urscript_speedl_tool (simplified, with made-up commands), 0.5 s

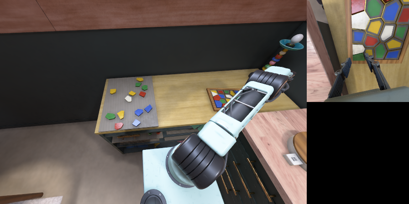R 713 661 457, 10 99 2, -24 0 97, 52. Base. Head -6 54. Camera 1541, 0 81 58, 100 0 0

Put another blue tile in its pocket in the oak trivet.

speedl(in_tool([0.181, 0.018, -0.059, -0.01, 0.02, -0.19]), a=5)
rq_move(158)
set_base([0.000, 0.000, 0.000])
set_head([0.00, 0.00])
